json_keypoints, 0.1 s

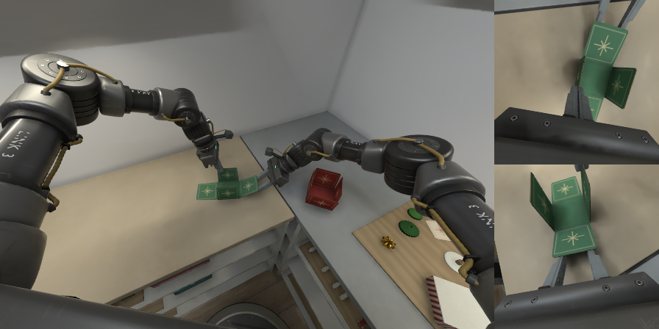R 588 28 828, -15 65 -74, 98 21 -1, 40. L 598 186 881, 5 -25 -97, -98 -22 1, 0. Base. Camera 129 11 1422, 68 10 -73, 14 -99 0
{"right": {"points": [606.0, -50.3, 917.4, 558.8, 21.7, 828.6, 617.6, 34.4, 828.0]}, "left": {"points": [591.8, 216.2, 996.6, 587.6, 183.5, 880.8, 607.6, 188.0, 880.6]}, "base": [0.0, 0.0, 0.000]}

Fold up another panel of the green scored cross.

{"right": {"points": [600.9, -26.6, 943.3, 553.6, 45.2, 854.4, 612.4, 58.0, 853.8]}, "left": {"points": [591.9, 216.5, 995.5, 588.0, 183.9, 879.7, 607.5, 188.2, 879.5]}}
